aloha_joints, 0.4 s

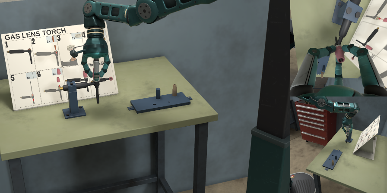R joints -8 57 29 26 -107 49, 613 109 1008, 13 -5 -99, 77 -62 13, 20, tips 0 -17 152, 17 10 153, -16 9 153. Torso joints 823. Base. Camera -671 1144 1771, 62 -63 -46, -72 -70 -2
[-0.135, 0.988, 0.513, 0.446, -1.860, 0.848, 0.13, 0.000, -0.017, 0.152, 0.017, 0.010, 0.153, -0.016, 0.009, 0.153, 0.823, 0.000, 0.000, 0.000]

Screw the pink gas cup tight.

[-0.101, 0.847, 0.801, 0.627, -1.602, 1.663, 0.03, 0.000, -0.005, 0.146, -0.003, -0.001, 0.142, 0.003, 0.000, 0.142, 0.823, 0.000, 0.000, 0.000]
